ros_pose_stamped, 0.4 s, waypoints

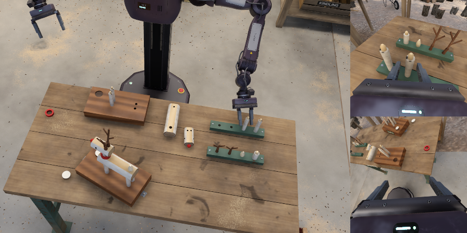R 318 -455 261, 52 44 -73, 32 -89 -31, 110. L 550 545 79, 81 22 -54, 27 -96 1, 43. Base. Camera 1550 259 1547, -55 -3 -83, -15 99 6
right_pose: {position: {x: 0.3182, y: -0.4554, z: 0.2614}, orientation: {x: -0.925, y: -0.106, z: -0.304, w: 0.205}}
right_gripper: {position: 0.1100}
left_pose: {position: {x: 0.5500, y: 0.5451, z: 0.0790}, orientation: {x: -0.870, y: -0.120, z: -0.474, w: 0.062}}
left_gripper: {position: 0.0432}
base: {forward: 0.0000, left: 0.0000, turn_left: 0.000}

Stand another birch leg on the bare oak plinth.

right_pose: {position: {x: 0.3185, y: -0.4552, z: 0.2615}, orientation: {x: -0.924, y: -0.106, z: -0.304, w: 0.205}}
left_pose: {position: {x: 0.5500, y: 0.5450, z: 0.0790}, orientation: {x: -0.870, y: -0.120, z: -0.474, w: 0.062}}
left_gripper: {position: 0.0092}
base: {forward: 0.0001, left: 0.0000, turn_left: 0.000}
